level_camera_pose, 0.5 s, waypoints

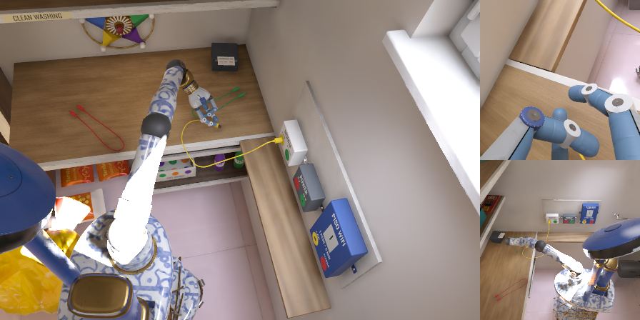R 50 1284 952, 65 64 -39, -74 66 -14, 29, tips 0 29 102, 17 10 147, -17 10 147. Base. Camera 2236, 10 85 51, 99 -11 0
R513821488565564461426566486029t500500500i500500500m500500500 B500500500

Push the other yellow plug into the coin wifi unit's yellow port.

R498829502566571474434571526029
